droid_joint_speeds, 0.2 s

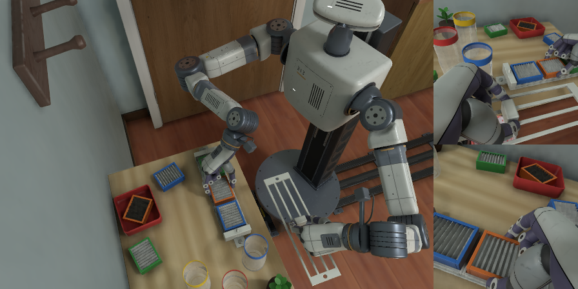R joints 82 16 -75 106 -136 91 -70, 554 74 31, 14 42 -90, 95 -30 0, 39, tips 15 10 125, 15 83 126, 6 45 62, -10 43 56, -22 42 51. L joints 38 53 8 104 98 -99 28, 470 315 123, -19 -61 -77, -96 29 0, 14, tips 15 -27 124, 16 -68 126, 6 -45 63, -10 -43 56, -22 -42 51. Torso joints 635. Base. Camera 822 470 989, -31 -46 -83, -81 59 -3

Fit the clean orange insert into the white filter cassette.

[0.00, 0.00, 0.00, 0.01, 0.00, 0.01, 0.01, 0.73, -0.006, -0.100, 0.010, -0.007, 0.101, 0.010, 0.000, 0.000, 0.000, 0.000, 0.000, 0.000, 0.000, 0.000, 0.000, -0.01, 0.00, 0.01, 0.00, 0.00, 0.00, 0.00, 1.00, 0.000, 0.000, 0.000, 0.000, 0.000, 0.000, 0.000, 0.000, 0.000, 0.000, 0.000, 0.000, 0.000, 0.000, 0.000, 0.001, 0.000, 0.000, 0.00]
